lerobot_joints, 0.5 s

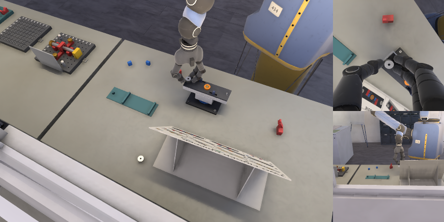R joints 131 27 -122 120 -63 25 24, 645 -91 969, 1 0 -100, -91 42 -1, 25, tips 0 -24 177, 15 23 178, -15 23 178. Torso joints 553. Base. Camera 1088 376 1746, -29 -44 -85, -77 63 -6
{"j1.pos": 131.0, "j2.pos": 26.8, "j3.pos": -121.9, "j4.pos": 119.9, "j5.pos": -62.7, "j6.pos": 25.2, "j7.pos": 23.5, "grip.pos": 16, "thumb_x.pos": 0.0, "thumb_y.pos": -24.3, "thumb_z.pos": 176.6, "index_x.pos": 15.2, "index_y.pos": 23.0, "index_z.pos": 178.0, "middle_x.pos": -15.2, "middle_y.pos": 23.0, "middle_z.pos": 177.5, "t1.pos": 553.4, "forward.pos": 0.0, "left.pos": 0.0, "turn_left.pos": 0.0}

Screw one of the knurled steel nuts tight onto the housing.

{"j1.pos": 133.8, "j2.pos": 25.1, "j3.pos": -125.6, "j4.pos": 120.2, "j5.pos": -58.4, "j6.pos": 25.9, "j7.pos": -30.0, "grip.pos": 16, "thumb_x.pos": 0.0, "thumb_y.pos": -24.4, "thumb_z.pos": 176.5, "index_x.pos": 15.2, "index_y.pos": 22.8, "index_z.pos": 178.2, "middle_x.pos": -15.2, "middle_y.pos": 22.9, "middle_z.pos": 178.5, "t1.pos": 552.8, "forward.pos": 0.0, "left.pos": 0.0, "turn_left.pos": 0.0}
